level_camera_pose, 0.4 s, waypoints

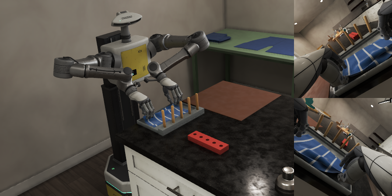R -85 837 1670, 18 97 -19, 64 -26 -72, 24, tips 15 31 135, 25 71 135, 6 71 135, -11 71 131. L 63 834 1803, 17 97 -20, -64 26 72, 24, tips 15 -30 134, 25 -71 136, 7 -71 135, -12 -72 131. Base. Camera 1791, -4 40 91, 99 11 0
R479709667518597481564474428024t500500500i500500500m500500500r500500500 L516709701517597480436526572024t500500500i500500500m500500500r500500500 B500500500

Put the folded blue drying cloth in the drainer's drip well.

R481696665507599492566489426042t499491499i500509500m500509500r500509500 L518696699507599492434511574041t499508500i500491500m500491500r500492500
